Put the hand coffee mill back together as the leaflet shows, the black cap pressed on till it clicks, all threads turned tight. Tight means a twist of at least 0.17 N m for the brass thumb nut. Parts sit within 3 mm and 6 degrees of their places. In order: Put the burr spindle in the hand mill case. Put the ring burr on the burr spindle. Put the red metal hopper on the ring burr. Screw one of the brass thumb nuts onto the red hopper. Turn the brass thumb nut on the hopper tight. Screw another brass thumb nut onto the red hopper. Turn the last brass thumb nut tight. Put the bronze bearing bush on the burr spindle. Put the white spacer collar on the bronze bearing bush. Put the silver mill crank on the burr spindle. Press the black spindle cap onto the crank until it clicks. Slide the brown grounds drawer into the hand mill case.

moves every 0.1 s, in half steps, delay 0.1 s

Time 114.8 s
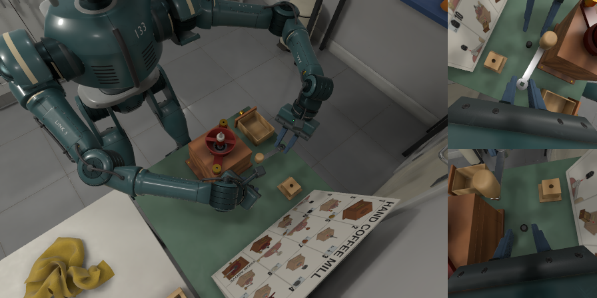C562 R531699326542579545574500432038e435656318 L550683350474590466422501562023e553640442

R502506502 L405426485500492502500e503468484
L401432488502494502500
L398438492502494500500
L397448495500492500500
L403460499500492502500
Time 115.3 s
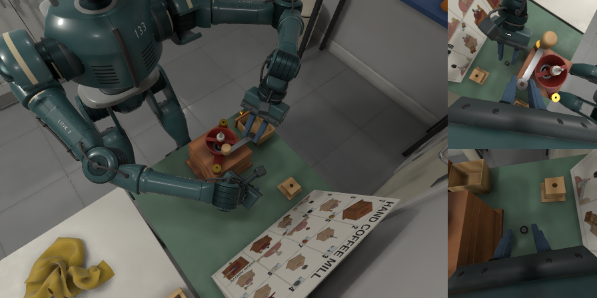C562 R532702326541579545574499433038e436657319 L524664347476591465418500557023e553632437

L422478504500494502500
L444494506500494502500
L469508504
L490514500
L498512500
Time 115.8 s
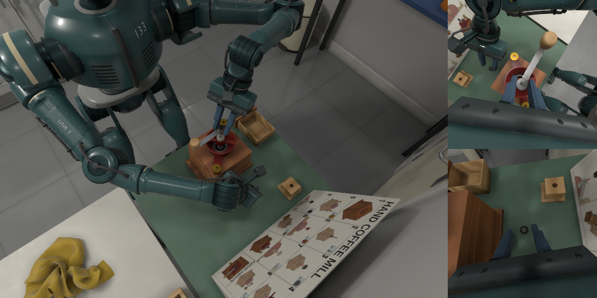C562 R532702326541579545574499433038e436657319 L505659348478591464414500552023e552629431

hold
hold
hold
L502500500498502500500
L504504503496504501500
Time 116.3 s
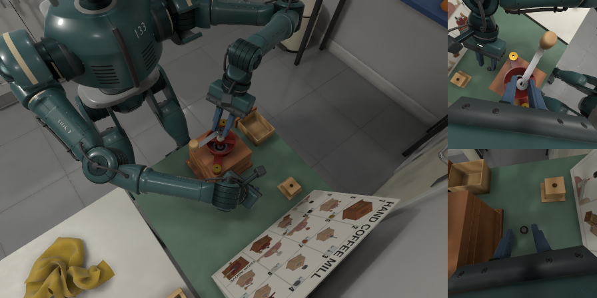C562 R532702326541579545574499433038e436657319 L505661348478591464415500552023e552630431

L502506502496506501500
L500508502
L500510500
L500510500
L500510500
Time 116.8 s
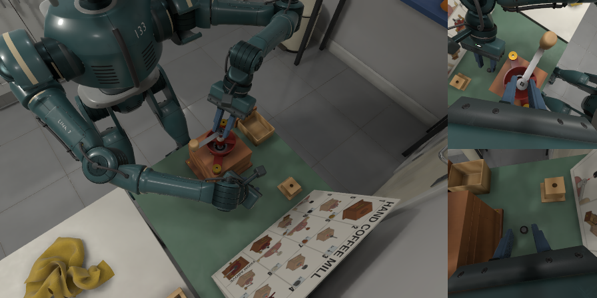C562 R532702326541579545574499433038e436657319 L505663349477590463416501554023e553631433

L500510500
L500510500
L500510500
L500508500
L500508500
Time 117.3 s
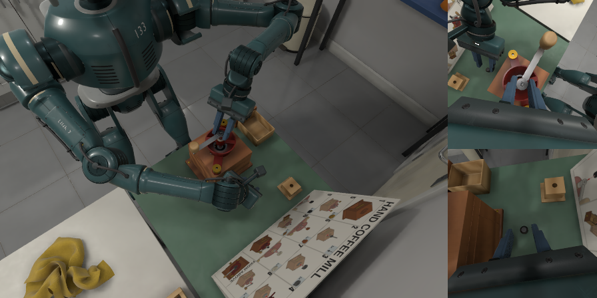C562 R532702326541579545574499433038e436657319 L505666349476590463416501554023e553633434

L500508500
hold
hold
R506518503 L500502500500500500511
R509536508
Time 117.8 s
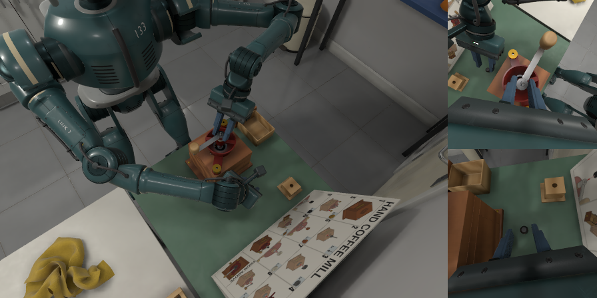C562 R532702326541579545574499433038e436657319 L505667349477590462416501554023e553633434

R508542510
R507536507
R503522505
hold
hold
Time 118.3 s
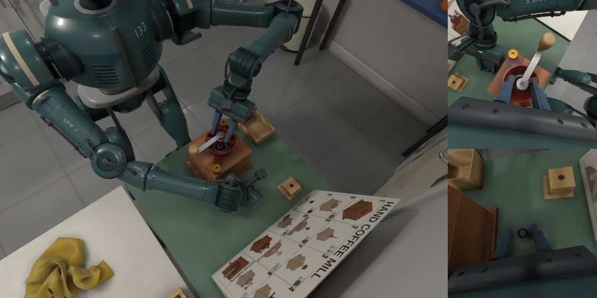C562 R534710328541579545574499433038e439659324 L505667349477590462416501554034e553633434

R500500498500500498462
hold
hold
hold
hold
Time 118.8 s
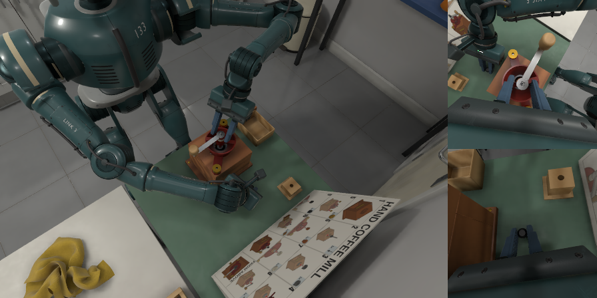C562 R534710328542579545574499433019e439660323 L505667349477590462416501554034e553633434

hold
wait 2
L500480500
R500496500 L502462500500496500500
R500480500 L515458505498480502500
R500458500 L533464510498460502500e501478531
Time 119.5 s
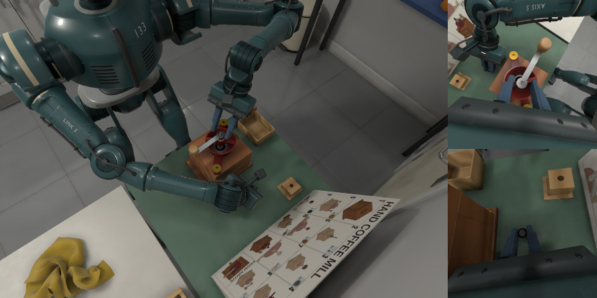C562 R534710328542579545574499433019e439659323 L506662349478590461414501552034e553632433

R502430500500502502500 L563474522496440501500e499482553
R502410500500504502500 L590482533494426501500e497494573
R499396506500514500500 L607492546494418501500e493500582
R491390515500524500500 L616498554494414501500
R475394524500532500500 L620500556494412499500
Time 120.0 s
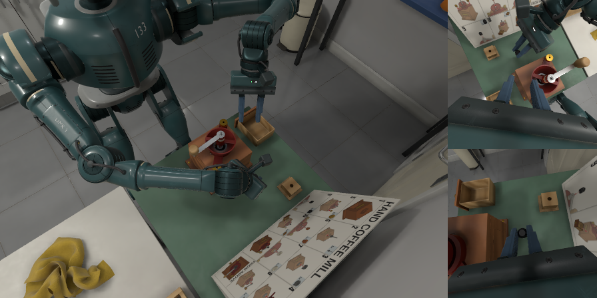C562 R534687329545579541569499428019e436652317 L528656357505587451400500490034e552629449

R463402534500538500500e451478455 L618502558494414497500
R452412542502546500500e451478458 L605500550494424497500
R442420548502550500500 L590494541496436497500
R433434553502552500500 L566494530498452498500
R429446554502554500500 L541494518498470498500
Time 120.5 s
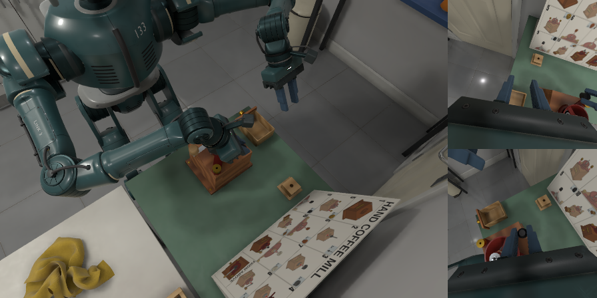C562 R520662341558579522535500406019e424644305 L556656370538584462431499428034e549630461

R437468543500550500500 L521498508500484498500
R452490530500542500500
R472508517502528500500 L500500500
R488516508502514500500
R498514502
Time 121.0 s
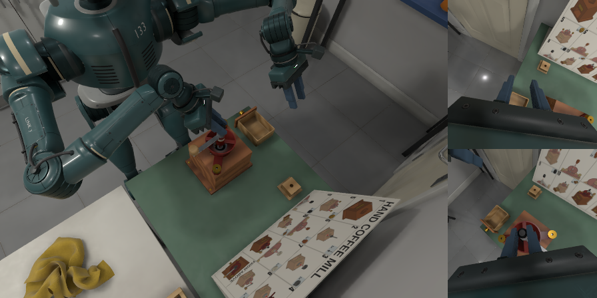C562 R507658350562579501500502400019e420637303 L560655372542584466439499421034e549630461

hold
R500500500
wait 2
R500504500500500502500
R500508502
R500510502
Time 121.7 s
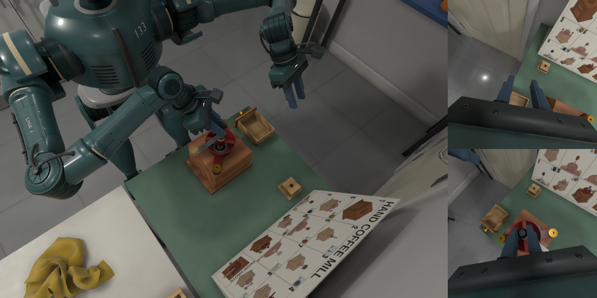C562 R507659350561579501499502400019e420638303 L560655372542584466438499421034e549630461

R500510500
R500510500
R500510500
R500508500
R500508500
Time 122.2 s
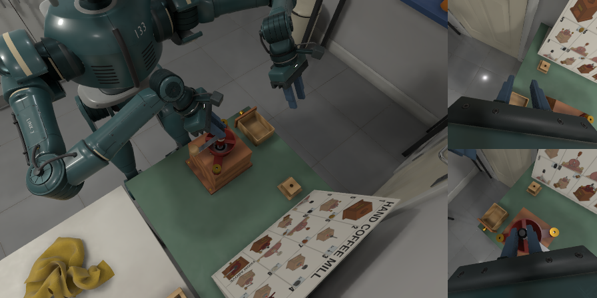C562 R507662350561579501499502400019e420639303 L560655372542584466438499421034e549630461

R500510500
R500512500
R500514500
hold
hold
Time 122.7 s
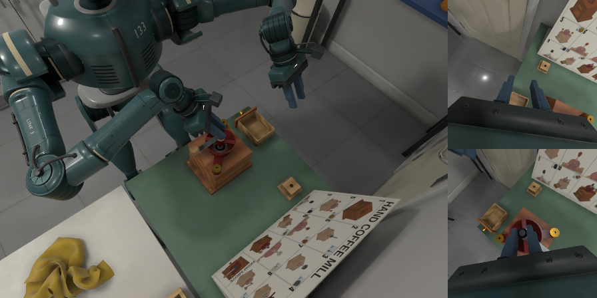C562 R507663350562579501499502400019e420640303 L560655372542584466438499421034e549630461

hold
R500500500500500500500
hold
hold
hold
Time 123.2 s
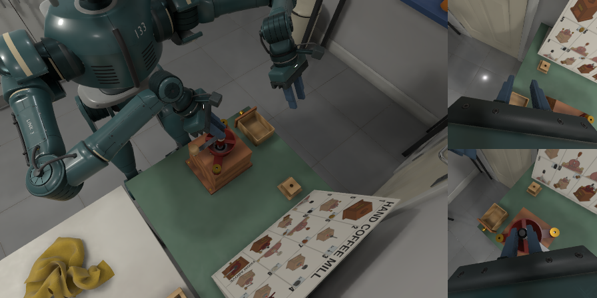C562 R507663350562579500499501400019e420640303 L560655372542584466438499421034e549630461

R502500500500500500511
hold
hold
hold
hold
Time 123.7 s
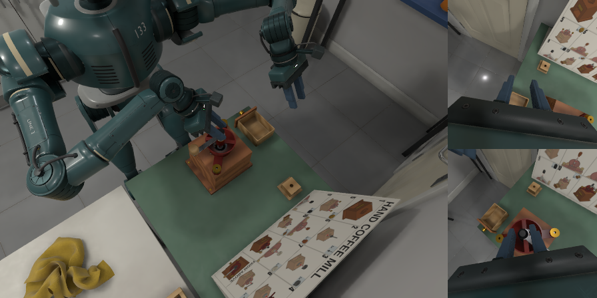C562 R507663350561579500499501400030e420639303 L560655372542584466438499421034e549630461

hold
R488490500500500502500
R474478497
R466464496500504500500
R459454491500506500500
R448454472500512502500
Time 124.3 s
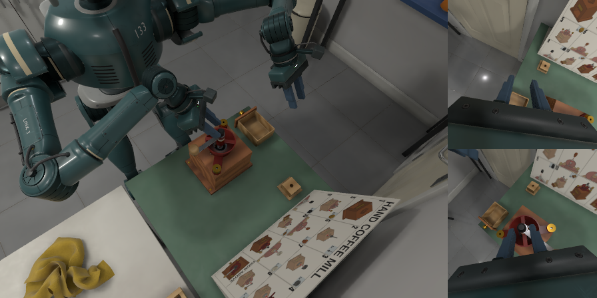C562 R503658350561579500498501400030e418637301 L560655372542584466438499421034e549630461

R438458448501520504500
R432468427501528504500
R432480414501536506500
R438490414503540507500
R447496423503538507500
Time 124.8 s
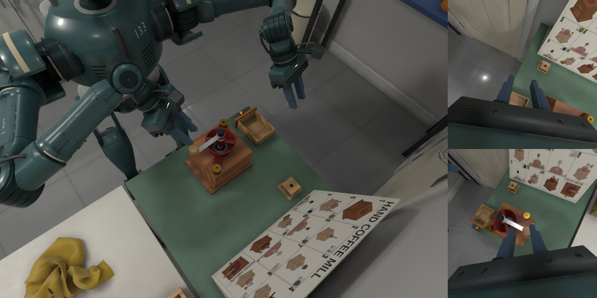C562 R486648335557581487477501403030e403631296 L560655372542584466438499421034e549630461

R459496444501530506500
R472494464501522504500
R487496483
hold
hold
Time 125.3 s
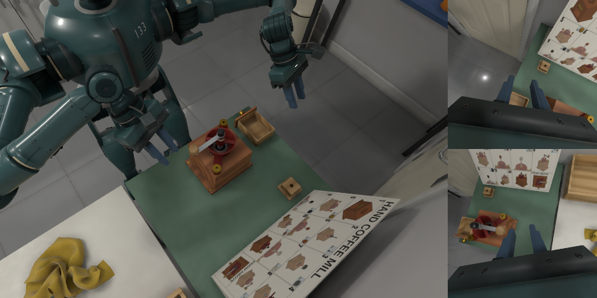C562 R476647322549584476454502411030e394630294 L560655372542584466438499421034e549630461

hold
B496500500
B483500500
B467500500
B455500500
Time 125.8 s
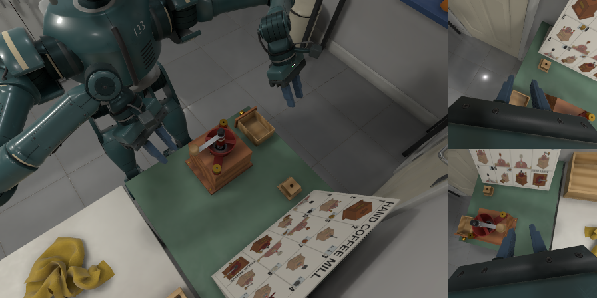C562 R474648325549584476454502411030e392630296 L558656375542584466438499421034e548630463

B450500500
B454500500
B465500500
B482500500
hold
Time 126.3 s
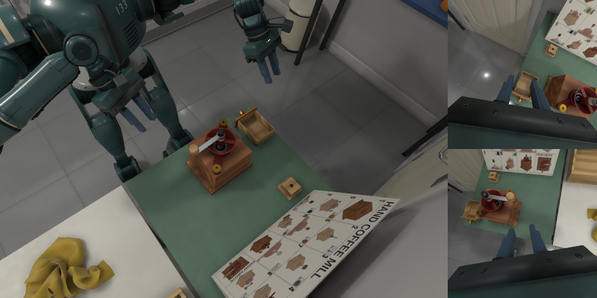C562 R459647345549584476454502411030e378630316 L543655395542584466438499421034e534630483

R503504494
hold
hold
hold
hold
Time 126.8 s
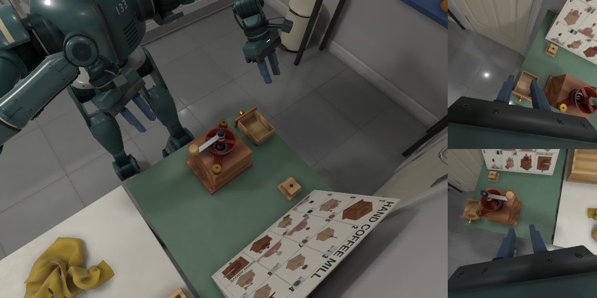C562 R460647344549584476454502411030e378630316 L544655394542584466438499421034e533630483

L492520501502504502540
L484542501505508507540
L475568502508512510540
L469588502510514510540
L463602503510514510540
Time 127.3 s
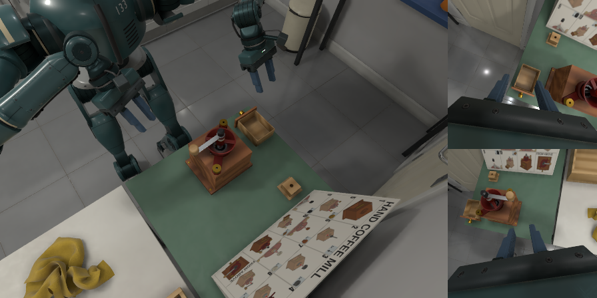C562 R460647344549584476454502411030e378630316 L539666394536588467433499426058e533632484

L460606505510516510540
L463600503510516510538
L467586504508512510500
L475564504507510507500
L485542503505508505500
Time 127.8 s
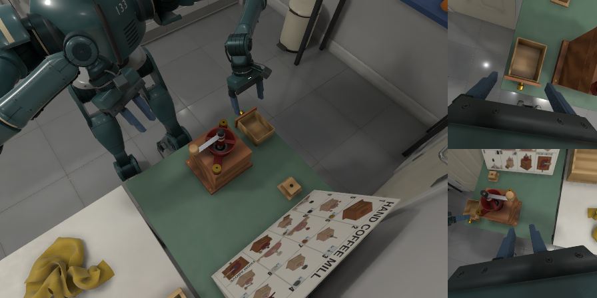C562 R460647344549584476454502411030e378630316 L530692395524593472424500435103e533638484

L492520501
hold
L500500500
hold
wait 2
L500518498e501500494
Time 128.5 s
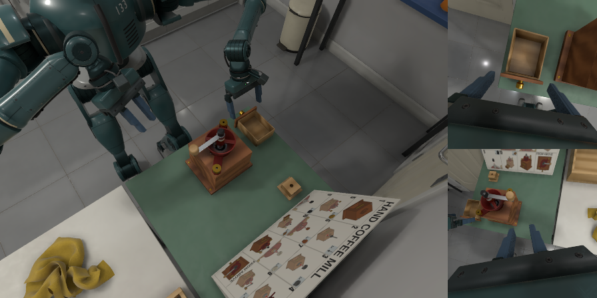C562 R460647344549584476454502411030e378630316 L529696395522594473422500437109e533639483

L503538494e502504488
L505548493e502512488
L505550495e502512490
L503546496
L503536496
